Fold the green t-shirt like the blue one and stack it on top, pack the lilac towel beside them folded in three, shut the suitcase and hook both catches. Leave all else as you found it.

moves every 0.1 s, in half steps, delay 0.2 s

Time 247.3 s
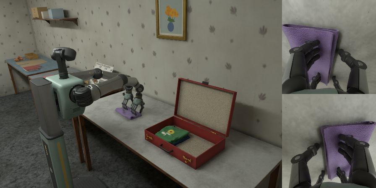C522 R477732728485599495421485441050t500465645i523532647m500532647r477533646e455634666 L455732758491599487579515559049t500535645i523468647m500468647r477467647e394637735

R484500485 L483500486 B510500500
R481500482i500501500m500501500 L480500483i500499500 B512500500
R478502479 L477500481 B513500500
R477500478 L476500479 B514500500
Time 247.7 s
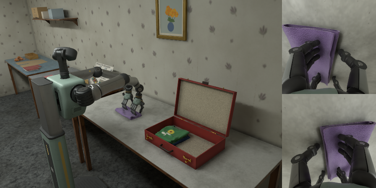C522 R477732728485599495421485441049t500465645i523532646m500532647r477533646e462631665 L455732758491599487579515559050t500535645i523468646m500467647r477467647e393633743

R475500476 L474500478i500499500 B515500500
R476500479 L476500479 B514500500
R478500479 L477500481 B513500499
R480500481i500501501r500500501 L478498482i500499501 B512500499
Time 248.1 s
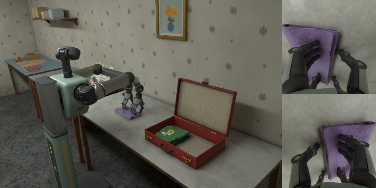C522 R477732728485599495421485440050t500466645i523532646m500533647r477533646e471628664 L454732758491599487580515559050t500535645i523467646m500467647r477467647e392630753

R483500483 L483498483 B510500500
R487500488 L488500489 B507500500
R491500492 L490500493m500500499 B505500500
Rt500499500
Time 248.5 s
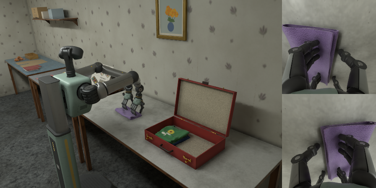C522 R477732728485599495421485441050t500466645i523533647m500533647r477533647e477627663 L455732758491599487580515559050t500534645i523467647m500467647r477467647e393629759

Ri500501500 Lr500501500
Rr500499499
Li500501500
L499500499
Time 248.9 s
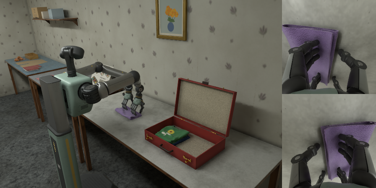C522 R477732728485599495421485441050t500465645i523533647m500533647r477533647e478627663 L454732758491599487580515559050t500534645i523466647m500466646r477467647e393629760

Lm500500501
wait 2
R501502499496500504500t500503500i500496500m500497500r500497500 L499504499496500504500t500496500i500504500m500503500r500504500
R500506500493500510500t500507500i500493500m500493500r500493500 L500506500493500510500t500493500i500508500m500506500r500507500
R500508500492500511500t500510500i500489500m500490500r500490500 L499508499492500511500t500490500i500510500m500509500r500510500
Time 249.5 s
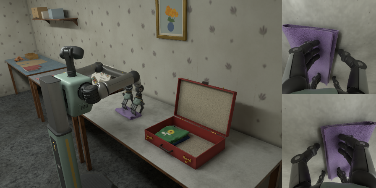C522 R477732728484599495421485441050t500465645i523533647m500533647r477533646e477628665 L454732758491599487579515559050t500534645i523467647m500467647r477467647e394630759

R497510497493498510500t500512500i500488500m500488500r500489500 L496512496493500510500t500488500i500512500m500511500r500511500
R494510494495498509500t500511500i500488499m500488500r500489500 L493512496493500507500t500488500i500512500m500512500r500511500
R490510493495500509500t500509501i500494500m500495500r500495500 L490512493493502507500t500498499i500503499m500502499r500502499
R491508495495500509500t500503501i500495500m500495500r500495500 L490510493495502509500t500494499i500505499m500504499r500504499
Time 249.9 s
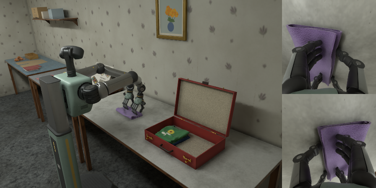C522 R477732728478597490423477441030t500475644i523523647m500523647r477523647e474630669 L455732759485597482578523558030t500524645i523477647m500476647r477477647e399632754

R493508493496500507500t500503501 L490508493495500509500t500491497i500507498m500506498r500506498
R491508492494500506500t500502499i500497499m500496499 L490508493494500506500t500490498
R490508493496500504500t500506498i500495498m500495498r500495498 L490506493496500504500
R490506493496500504500t500509497i500494498m500493498r500494498 L491504495i500504499m500503499r500504499
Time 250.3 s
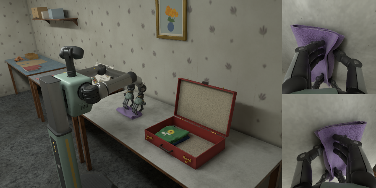C522 R477732728474596487424472442018t500482644i523517647m500518647r477517647e472631671 L454733758480596479577529557016t500516643i523483646m500482646r477483646e402634751

R491504492 L491502495499500501500t500497499i500503500m500503500r500503500
R493504493 L491502495t500497499i500503500m500503500r500503500
R493502493i500497500r500497500 L491502495m500503500
Rr500498500 L491502495t500496499i500502500m500503500r500502500
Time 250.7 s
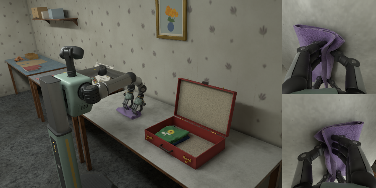C522 R475733727472595485424468443011t500486643i523513645m500514646r477513645e471632671 L453733757478595477576531556010t500512642i523487645m500485645r477487645e402634750

R494502494t500504499 L491502495
Rt500503500i500500501m500497500r500499500
Rt500501500m500498500r500501500 Lt500498500
Rt500501500i500501501 Lt500500501i500499501m500501500r500500501
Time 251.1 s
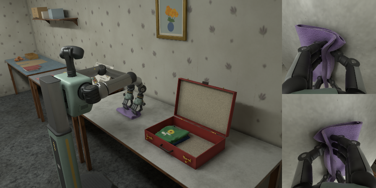C522 R475733726472595485424468443011t500485643i523512645m500514646r477512645e472631671 L452733756478595477576531556009t500512642i523489645m500486646r477488645e401634751

Rt500501500 Lt500501501r500499501
hold
Rt500504499i500498500m500496499r500498500 Lt500496498i500502500m500503499r500502499
Rt500508497i500496499m500494498r500496499 Lt500493498i500503500m500504499r500503499
hold
Rt500508497r500496499 Lt500494498m500504499r500503499
Lt500494498i500503499m500505499r500503499
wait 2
R496494496501500499500 L493496496501500499500
R493484493504500496500 L489486495504502496500r500503499
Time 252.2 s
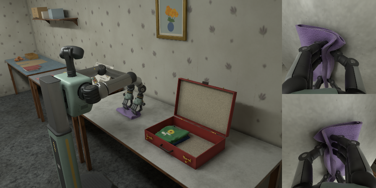C522 R474733726472595485424468443010t500486644i523512645m500514646r477511645e471631671 L452733756478595477576531556008t500511643i523490645m500486646r477489645e401634751

R490472490507502493500 L484472490505502491500
R487460488507502490500i500497499 L483460489507500490500
R481448485510502487500m500494498 L481448488510500487500t500494498i500502500m500505499r500503500
R478442485511504486500 L483440489511502486500
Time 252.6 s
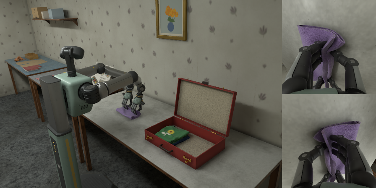C522 R473729725475596488423473442010t500487644i523510645m500514646r477511645e477626664 L450729755482596480578527557007t500511643i523491645m500486646r477490645e394627759

R476440485510510487500t500507497 L487438493508508486500i500502500
R474440486505514489500 L493440499505514489500t500493497m500506498r500503499
R473440488503520491500 L494440503504520493500i500503499
R470442488504522493500 L494440503503522494500r500503499
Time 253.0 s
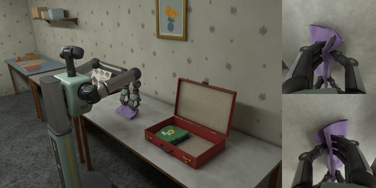C522 R469717723485599496418485445009t500487644i523510645m500513646r477511645e482617654 L448717753491599487582515555007t500511643i523492645m500487646r477491646e384618766

R467442488504522493500 L494440503504522493500m500506498
R466442489503522494500e495464485 L492442503504522493500
R464446491503524494500e486454492 L492446503504522493500
R463450492503524494500e484454493 L493450504504524493500
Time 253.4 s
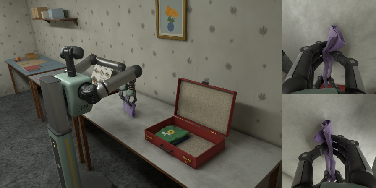C522 R463704720490600501409492459009t500487643i523510645m500513646r477511645e482610649 L447704754495599491591508541006t500511643i523493645m500487646r477492645e379609766

R463454495503526494500e486468500 L493454504503526494500
R465458496501528496500e483468503 L494458503500528497500
R463460498500530497500e477464506 L496460504500530497500
R460462501499530499500e478470509 L496462504500532497500
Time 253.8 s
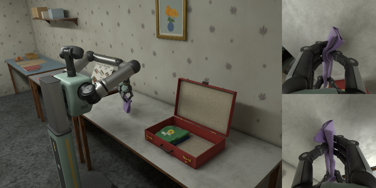C522 R455694719496600505403497477008t500488643i523509645m500513646r477511645e479601647 L446694756498600494597503523006t500511643i523493645m500487646r477492645e375602765

R458464504500532500500e479480513 L496462504501532499500
R459464505500532500500e476476513 L497464503501530499500
R458464507500532500500t500506498e469468518 L499466504499530499500
R455468509499532499500e469474520 L497468506499532499500
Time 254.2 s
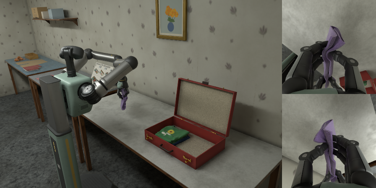C522 R447686720498600505400498500008t500488643i523509645m500513646r477511645e474594649 L445686757498600495600502500006t500510643i523493645m500487646r477493645e373596763

R454472511500532497500e471484525 L497470506501532499500
R454474514501530499500i500498500e467480523 L497474503501532499500
R459478511500526500500m500494499r500497500e465474519 L497480503501526499500
R466482509500522500500t500506498e471482519 L499482501501522499500
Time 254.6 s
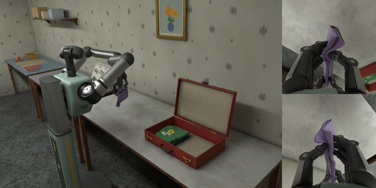C522 R437679722501600505403499523007t500489643i523509645m500513646r477510645e467589653 L445679758498600495597501477006t500510643i523493645m500487646r477493645e373592760

R473488508500518500500m500493498r500497499 L499488501499518499500
R482492505500512500500i500498499m500493498r500497499 L500492500499512499500
R490496502500506500500t500507498r500497499 L500496500
Rr500497499
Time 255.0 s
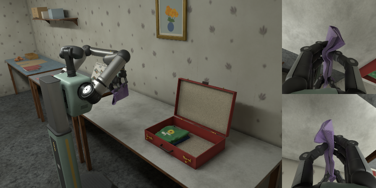C522 R431676725501600505408500538007t500489643i523508645m500513647r477510646e462586656 L445676759498600495592500462006t500510643i523493645m500487646r477493645e372590759

Ri500498500m500492498
Rt500507497i500497500r500496499
hold
Rt500508497i500497499
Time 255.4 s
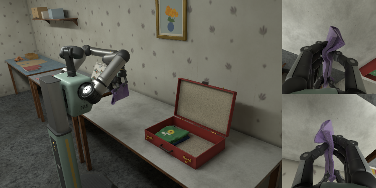C522 R430676725502600505408500539006t500489644i523507646m500513647r477509646e462586657 L445676759498600495592500461006t500510643i523493645m500487646r477493645e372590759

Rm500491497
Rr500496499
hold
Ri500497499
Rr500496498
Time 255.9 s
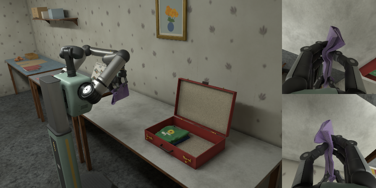C522 R430676725501600505408500539006t500489644i523506645m500513648r477508646e462586657 L445676759498600495592500461006t500510643i523493645m500487646r477493645e372590759

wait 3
B500497499
B500488495
B499475489
B498463484
R508498486 B498454480
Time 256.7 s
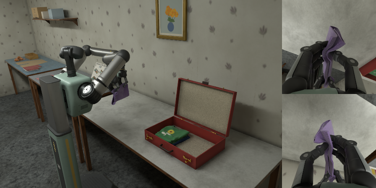C522 R432676723502600504408500540006t500489644i523506645m500513648r477508646e466586651 L447676757499600494592499460006t500510643i523493645m500487646r477493645e377590755

B498445476
B497440474
B496436473
B496436472
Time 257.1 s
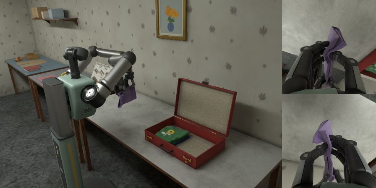C522 R451676700502600505411500546006t500489644i523506645m500513648r477508646e480586625 L469676733498600495589500454006t500510643i523493645m500487646r477493645e399590735

B497437473
B497442474
B497448477
B498455480
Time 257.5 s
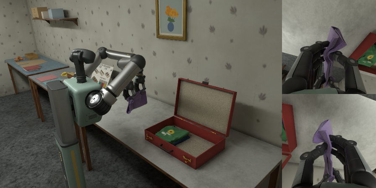C522 R472676669502600505415499553006t500489644i523506645m500513648r477508646e495586594 L492676701497600495585500447006t500510643i523493645m500487646r477493645e423590710

B499466485
B499476489
B499488495
B501494497
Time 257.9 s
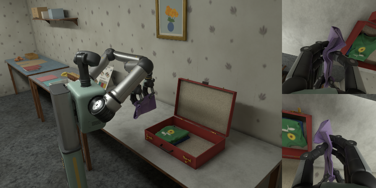C522 R485676648502600505418499558006t500489644i523506645m500513648r477508646e502586575 L507676679497600496582500442006t500510643i523493645m500487646r477493645e436590694

B505489494
B510477489
B514464484
B517454479
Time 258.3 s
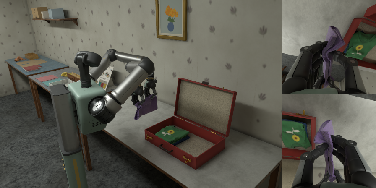C522 R488676646503600504419500559006t500489644i523506645m500513648r477508646e506586569 L510676676498600495581499441006t500510643i523493645m500487646r477493645e442590690

B519446475
B520442473
B521440472
B522439472
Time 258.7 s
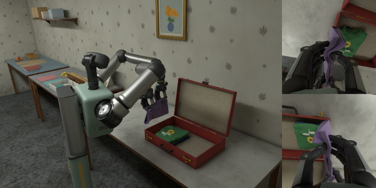C522 R510676623503600504424499565006t500489644i523505645m500513648r477508646e523586544 L534676651496600496576500435006t500510643i523493645m500487646r477493645e468590670

B521442473
B520446474
B517451476
B514460481
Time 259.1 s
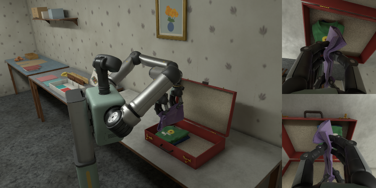C522 R533676595503600504429500571006t500489644i523505645m500513648r477508646e539586516 L559676622496600496571500429006t500510643i523493645m500487646r477493645e494590646

B511470485
B507482491
B503493496
hold
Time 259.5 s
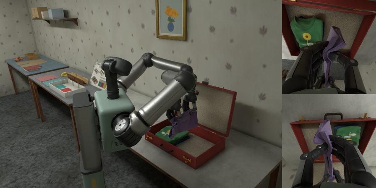C522 R545676576503600504433499574006t500489644i523505645m500513648r477508646e546586502 L573676602496600497567500426006t500510643i523493645m500487646r477493645e506589633

hold
hold
hold
hold
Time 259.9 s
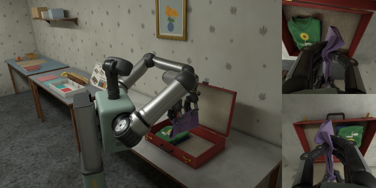C522 R546676576503600503433500574006t500489644i523505645m500513648r477508646e547586500 L574676601496600496567499425006t500510643i523493645m500487646r477493645e508590631

hold
hold
hold
hold
